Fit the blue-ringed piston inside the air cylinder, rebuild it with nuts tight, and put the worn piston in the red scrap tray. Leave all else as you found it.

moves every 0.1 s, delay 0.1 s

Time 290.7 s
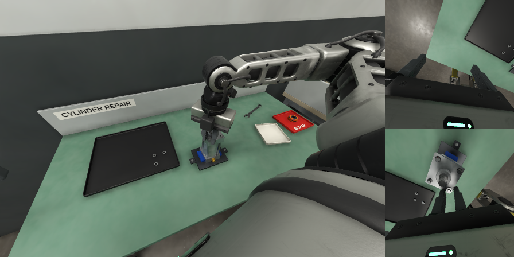C546 R514583319500600500592500461020e586523325 L399559268500600500583500555110e393488198 E467545

R502500500500444500500
R503500500500444500500
R503500500500447500480e503499498
R501500500500467500500
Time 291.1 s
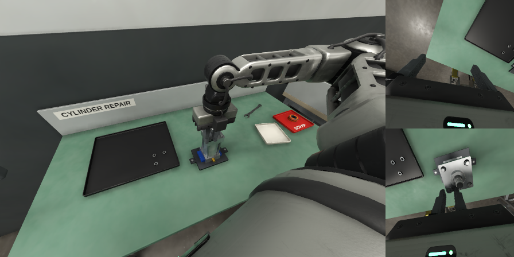C546 R515583319500600500591500542020e587524324 L399559268500600500583500555110e393488198 E467545

R500500501500488500500
hold
R499500500
hold
hold
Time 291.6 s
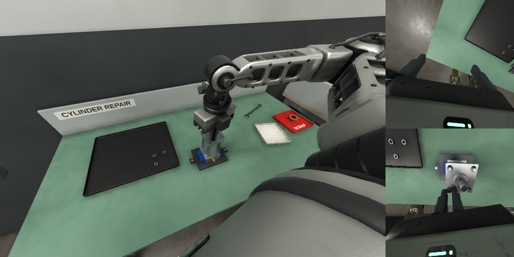C546 R516583319500600500581500559012e588524324 L399559268500600500583500555110e393488198 E467545

R498500500500523500500
R497500500500546500500
R497500500500556500500
R497500500500557500500e496498502
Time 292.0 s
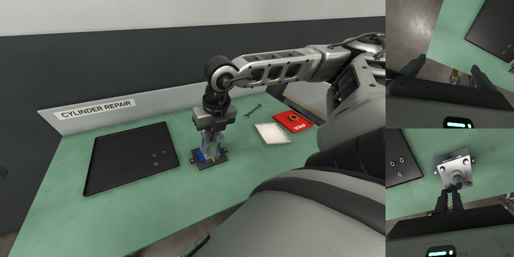C546 R515583319500600500598500521012e587524324 L399559268500600500583500555110e393488198 E467545

R497500501500557500500
R497500501500557500500
R498500502500557500500e497498501
R498500502500556500500
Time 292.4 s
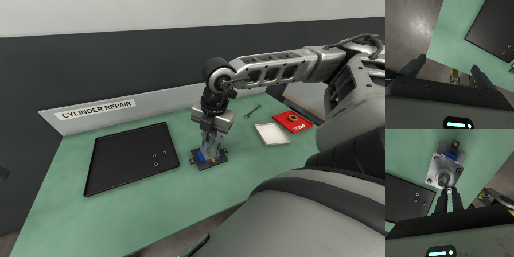C546 R514584319500600500580500440012e586525325 L399560268500600500583500555110e393488198 E467545

R499500502500556500500
R500500502500553500500
R500500501500533500500e498498500
R500500500500508500510
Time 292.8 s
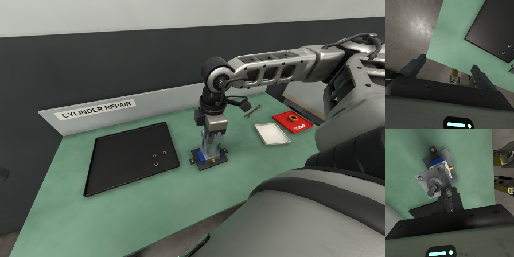C546 R513584320500600500516500401012e586524325 L399560268500600500583500555110e393488198 E467545

R501500499500479500508
R501500498500456500500
R501500498500446500500
R501500498500444500500e501498499
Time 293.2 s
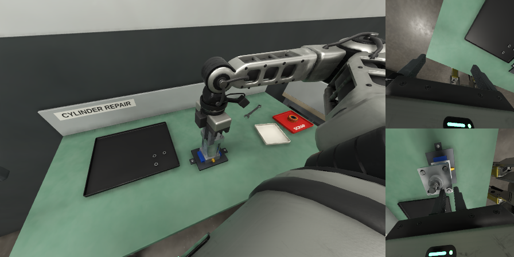C546 R514584319500600500552500415020e586524325 L399560268500600500583500555110e393488198 E467545

R502500499500443500500
R502500499500443500500
R503500499500444500500
R503500500500444500500
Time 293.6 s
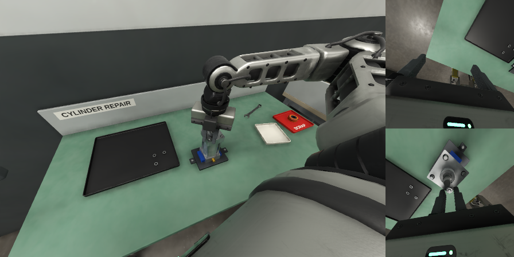C546 R514584319500600500596500472020e586524325 L399559268500600500583500555110e393488198 E467545

R502500500500443500500e501499499
R502500501500447500500
R501500500500467500500
R501500500500492500480
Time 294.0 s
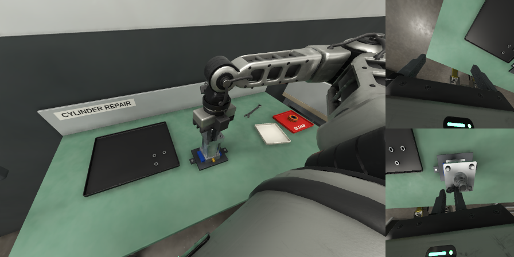C546 R515584319500600500583500556020e587524324 L399559268500600500583500555110e393488198 E467545

R499500500500521500500
R498500499500544500500
R497500500500554500500e498497501
R497500500500556500500
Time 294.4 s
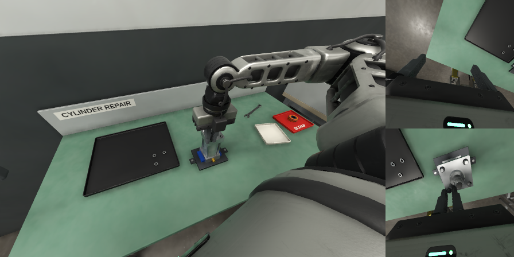C546 R515584319500600500598500520012e587525324 L399559268500600500583500555110e393488198 E467545

R497500501500557500500
R497500501500557500500
R498500502500557500500e497496501
R498500502500556500500
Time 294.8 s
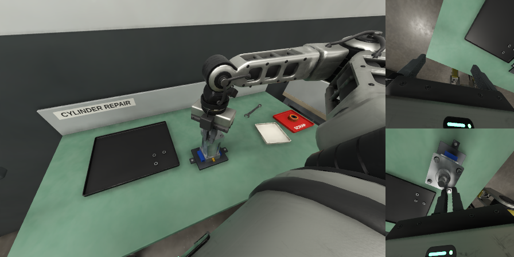C546 R514583319500600500586500449012e586524325 L399559268500600500583500555110e393488198 E467545

R499500502500556500500
R499500502500553500500
R500500501500534500500
R500500500500509500510
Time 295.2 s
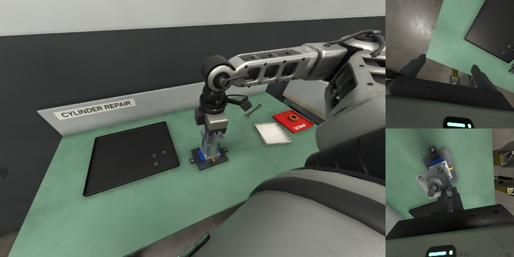C546 R514584320500600500516500401012e586523325 L399559268500600500583500555110e393488198 E467545

R500500499500479500508
R501500498500455500500e500497499
R502500498500445500500
R501499498500444500500
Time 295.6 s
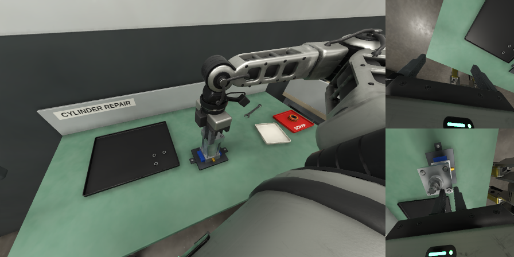C546 R514583319500600500552500415020e586523325 L399559268500600500583500555110e393488198 E467545

R502500498500444500500
R502500499500443500500
R502500500501443500500e502499499
R503500500500444500500
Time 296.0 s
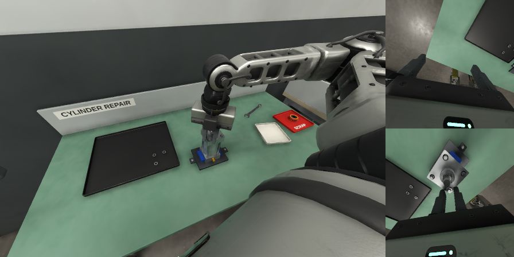C546 R514583319500600500598500482020e586524325 L399559268500600500583500555110e393488198 E467545

R503500500500444500500
R502501500500447500480
R501500500500467500500
R500500500500488500500
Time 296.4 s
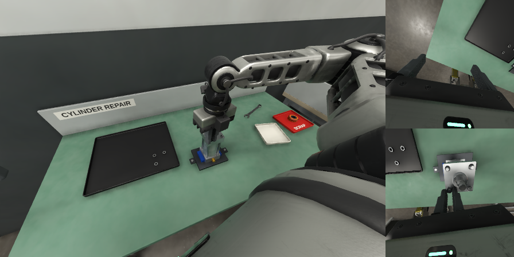C546 R516584319500600500583500556013e587525324 L399559268500600500583500555110e393488198 E467545

hold
hold
hold
R499500500500511500500
R498500500500521500500
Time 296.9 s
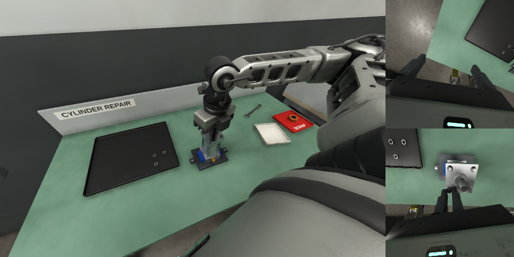C546 R516584319500600500580500559012e588525324 L399559268500600500583500555110e393488198 E467545

R498500500500525500500e499497501
R498500500500526500500
R498500500500527500500
R498500500500527500500
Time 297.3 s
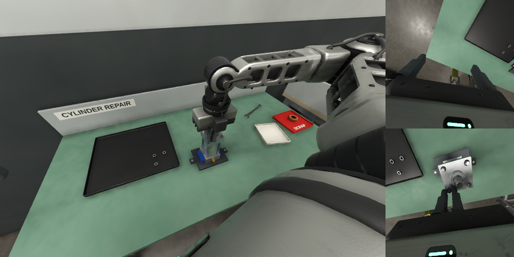C546 R515584319500600500596500530012e587524324 L399559268500600500583500555110e393488198 E467545

R498500500500527501500
R499500500500525501500
R499500500500516501500
R499500500500507500500
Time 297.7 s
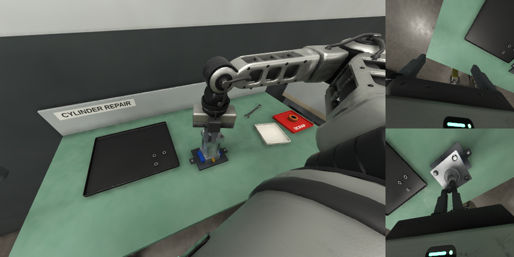C546 R515584319500600500600500493013e587525325 L399559268500600500583500555110e393488198 E467545

hold
hold
R500500500500501500510
R500500500500501500507
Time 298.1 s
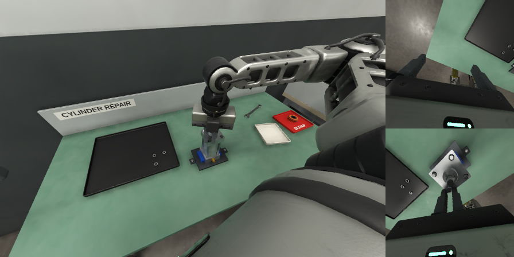C546 R515584319500600500599500488013e586525325 L399559268500600500583500555110e393488198 E467545

hold
hold
hold
hold
R500488500
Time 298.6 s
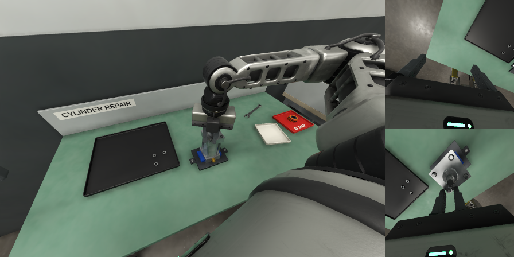C546 R515584319500600500599500487020e586525325 L399559268500600500583500555110e393488198 E467545

R500476500e501489498
R497473501
R494478502500501500506
R487492503499505500500
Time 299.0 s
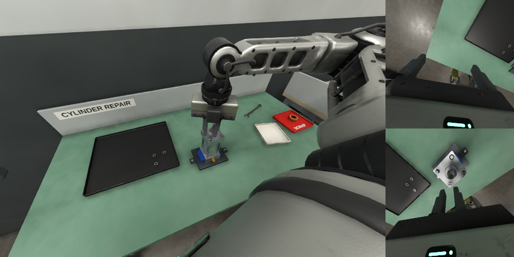C546 R514576319500600501599500487020e586521325 L399559268500600500583500555110e393488198 E467545

R480508505499508500500
R472521508500511500500
R465529510500513500500
R461534511500514500500
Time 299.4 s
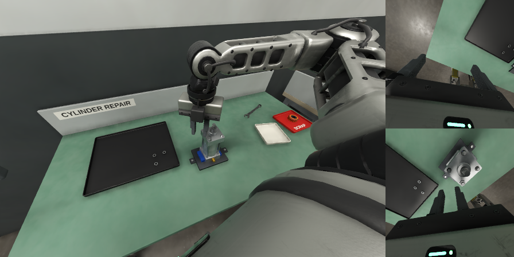C546 R504579321500600500596500474026e578519329 L399559268500600500583500555110e393488198 E467545

R458537512500515501500
R457537513501515501500e453510512
R457537512501515500500
R460534511500514501500
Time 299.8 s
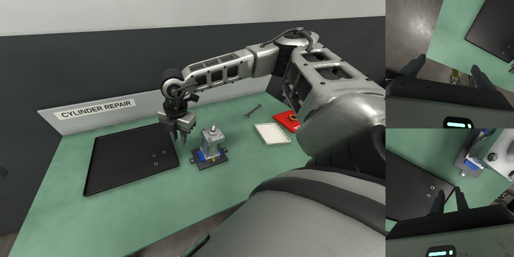C546 R486595326500600500588500453026e558524335 L399559268500600500583500555110e393488198 E467545

R465530510500513501500
R473523508501510501500
R481517506501507501500
R490509504
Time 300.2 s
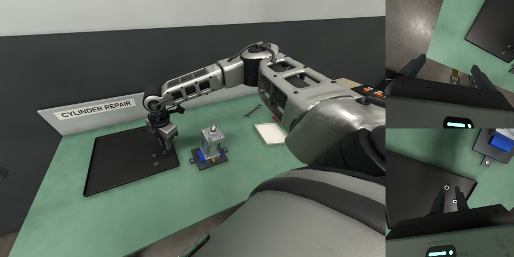C546 R472607330500600500579500439026e542530337 L399559268500600500583500555110e393488198 E467545

R497503501500501500500
hold
R500500500
hold
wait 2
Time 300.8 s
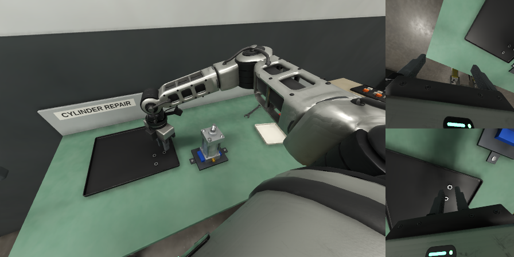C546 R471608330500600500578500437026e539532336 L399559268500600500583500555110e393488198 E467545

R500512500
R500524500
R500525500
R499518501
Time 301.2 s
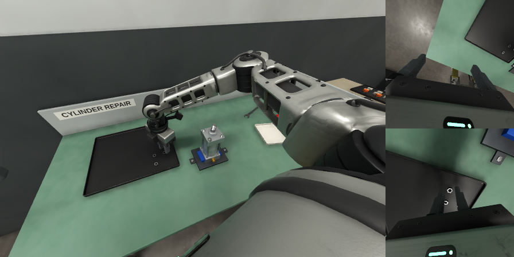C546 R471615330500600500578500437026e539534336 L399559268500600500583500555110e393488198 E467545

R500509500
R500503500
hold
R500500500500500500474
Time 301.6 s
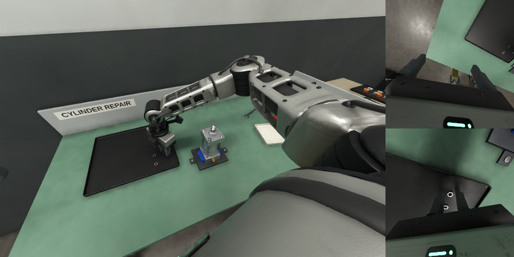C546 R471618331500600500578500437026e538537336 L399559268500600500583500555110e393488198 E467545

hold
hold
hold
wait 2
R501486500
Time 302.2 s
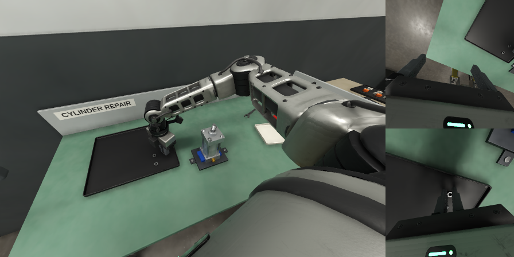C546 R471618330500600500578500437012e538537336 L399559268500600500583500555110e393488198 E467545

R505471501500498500500
R517461502500488500500
R530458503500476500500
R539457504500468500500e544474497
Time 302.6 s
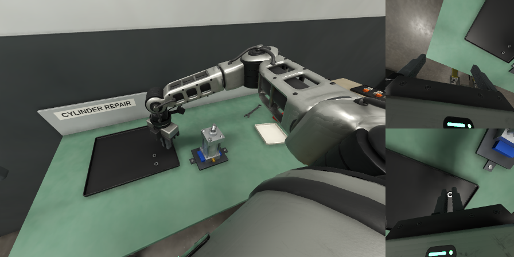C546 R476605331500600500585501448012e543531337 L399559268500600500583500555110e393488198 E467545

R544458504499465500500 Le500500500
R547459504499464499500
R547459504500464499500
R548461504500465499500
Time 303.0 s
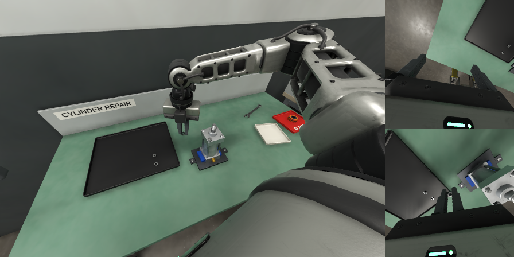C546 R494587333499600500600501496012e564522334 L399559268500600500583500555110e393488198 E467545

R547462505500466499500
R543467504500469499500
R537474504500473499500
R528487503500479499500
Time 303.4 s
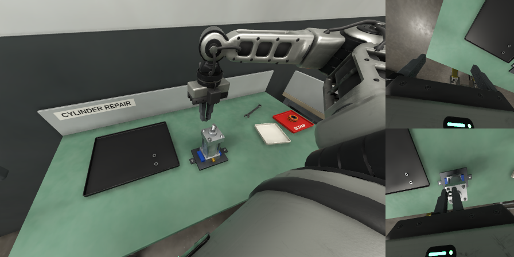C546 R513572335499600500591501543012e583520326 L399559268500600500583500555110e393488198 E467545

R520500502499485499500
R511515501499492499500
R504524501500497500500
R501523501
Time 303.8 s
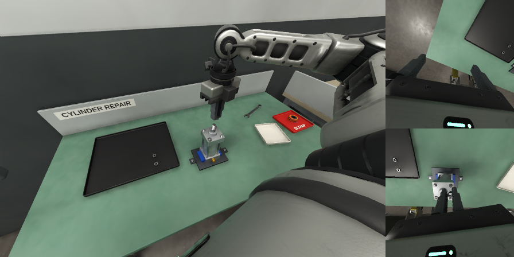C546 R521574336500600499581500559012e591523322 L399559268500600500583500555110e393488198 E467545

R500517500
R500509500
R500503500
hold
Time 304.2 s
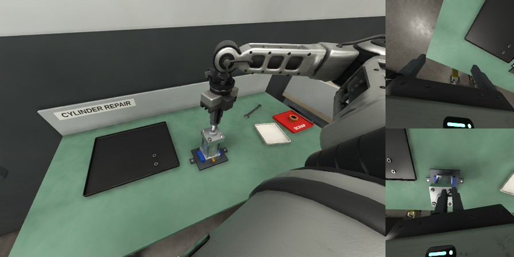C546 R521580336500600500581500559012e592525321 L399559268500600500583500555110e393488198 E467545

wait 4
R500501500
R500502500
R500504500
R500504500
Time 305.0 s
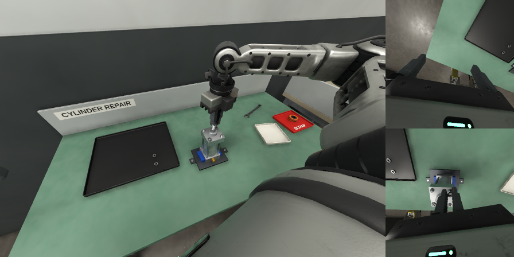C546 R521581336500600500581500559012e592525321 L399559268500600500583500555110e393488198 E467545

R500504500
R500504500
R500503500
hold
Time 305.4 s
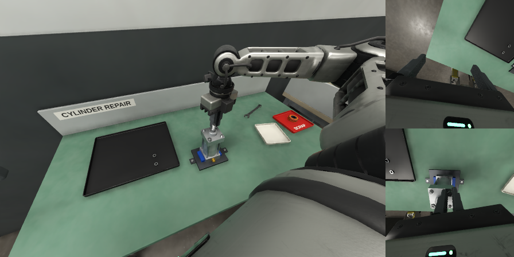C546 R521582336500600500581500559012e592526321 L399559268500600500583500555110e393488198 E467545

hold
R501501501500523500500
R502500501500547500500
R502500501500556500500e503498498
R502500500500556500500
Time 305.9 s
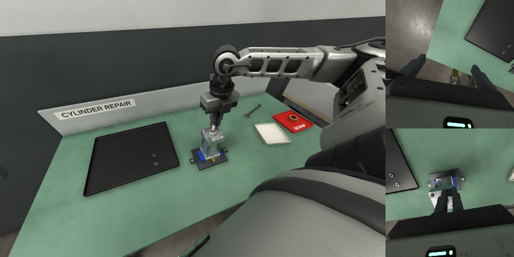C546 R521582336500600500596500529012e592526321 L399559268500600500583500555110e393488198 E467545

R502500500500556500500
R502500499500557500500
R502500499500557500500
R501500498500556500500
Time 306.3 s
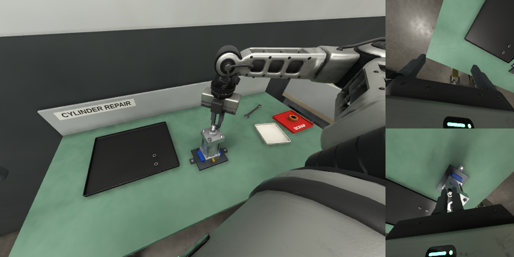C546 R522583336500600500586500449012e593526320 L399559268500600500583500555110e393488198 E467545

R501500498500556500500e500498499
R500500498500553500500
R500500499500534500500
R500500500500508500510
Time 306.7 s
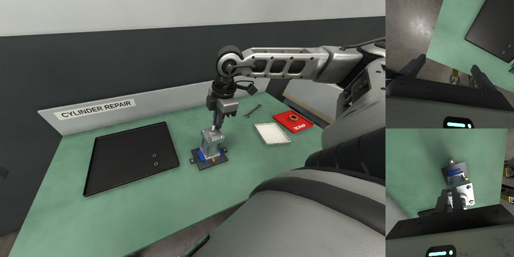C546 R523583335500600500521500402012e593526320 L399559268500600500583500555110e393488198 E467545

R499500501500478500508
R499500502500456500500
R499500502500446500500e498498501
R499500502500444500500
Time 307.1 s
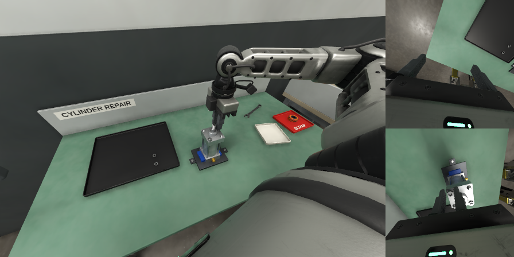C546 R523583336500600500543500409020e593526320 L399559268500600500583500555110e393488198 E467545

R498500502500443500500
R498501501500443500500
R498500500500444500500
R498500500500444500500e499498501
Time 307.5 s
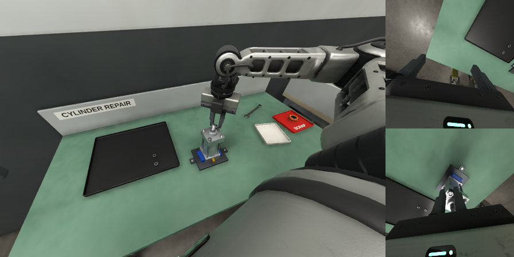C546 R522583336500600500596500471020e592526321 L399559268500600500583500555110e393488198 E467545

R498500500500444500500
R498500500500447500500
R499500499500466500500
R499500500500491500480
